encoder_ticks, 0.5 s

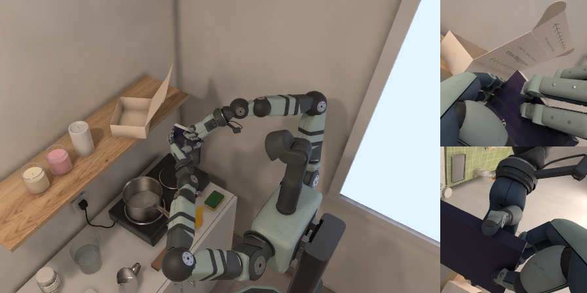R joints 169 27 59 103 23 -22 -93, 454 8 1468, 84 7 -54, -7 100 3, 8, tips 13 27 105, 20 47 105, 4 47 104, -9 37 46. L joints 152 48 56 126 4 19 42, 461 4 1442, 12 -99 3, -99 -12 -2, 81, tips 14 17 100, 17 -98 98, 3 -97 101, -11 -98 97. Torso joints 832. Camera -160 812 2466, 36 -59 -73, -84 -55 4
3975,2356,2722,3217,2313,1793,993,8,13,27,105,20,47,105,4,47,104,-9,37,46,3772,2595,2688,3484,2097,2265,2523,81,14,17,100,17,-98,98,3,-97,101,-11,-98,97,832

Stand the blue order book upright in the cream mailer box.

3974,2356,2722,3217,2312,1794,993,11,13,26,105,19,48,105,4,50,104,-9,36,47,3772,2594,2689,3486,2096,2267,2523,81,13,-10,106,17,-78,105,4,-84,103,-10,-93,99,832
